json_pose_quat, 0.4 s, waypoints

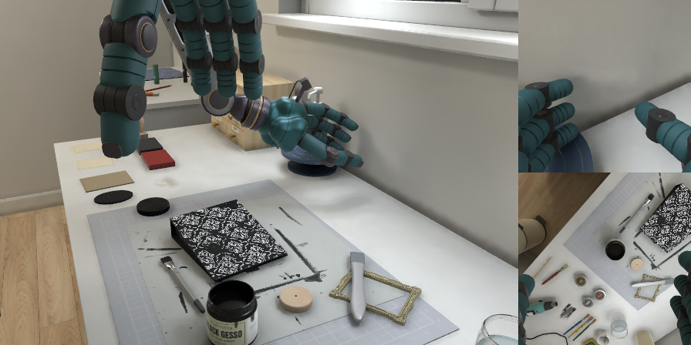R 737 144 357, 0 0 -100, 0 100 0, 202, tips 0 -119 232, 37 116 235, 0 116 235, -37 116 235. L 839 776 99, 82 42 -39, 38 -91 -18, 88, tips 0 59 232, 37 -56 234, 0 -57 234, -37 -54 234. Camera 964 -273 465, -30 87 -39, 95 32 0
{"right": {"position": [0.737, 0.144, 0.357], "rotation": [0.001, 0.001, -1.000, 0.001], "gripper": 0.202, "thumb": [0.000, -0.119, 0.232], "index": [0.037, 0.116, 0.235], "middle": [0.000, 0.116, 0.235], "ring": [-0.037, 0.116, 0.235]}, "left": {"position": [0.839, 0.776, 0.099], "rotation": [0.182, -0.825, -0.116, -0.522], "gripper": 0.088, "thumb": [0.000, 0.059, 0.232], "index": [0.037, -0.056, 0.234], "middle": [0.000, -0.057, 0.234], "ring": [-0.037, -0.054, 0.234]}}

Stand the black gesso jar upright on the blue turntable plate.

{"right": {"position": [0.737, 0.125, 0.392], "rotation": [0.000, 0.001, -1.000, 0.000]}, "left": {"position": [0.790, 0.732, 0.130], "rotation": [0.172, -0.837, -0.141, -0.500], "gripper": 0.101, "thumb": [0.000, 0.066, 0.232], "index": [0.037, -0.064, 0.234], "middle": [0.000, -0.063, 0.234], "ring": [-0.037, -0.064, 0.234]}}
